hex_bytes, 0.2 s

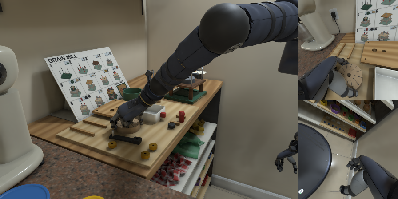R 780 820 1004, 24 93 -28, -61 37 70, 60, tips 15 9 125, 21 84 126, 4 85 125, -12 85 122, -28 87 109. L -84 375 738, -7 93 37, 98 0 19, 82, tips 15 0 125, 24 -97 126, 6 -98 125, -10 -40 61, -21 -40 55. Camera 1308, 0 35 94, 100 1 0

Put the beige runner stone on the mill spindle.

8008008008008008005FA80080080080080080080080080080080080080080080080A8007EA8008008004BA8008008008008008008027F380B8017F47EE7FD7FF7EC
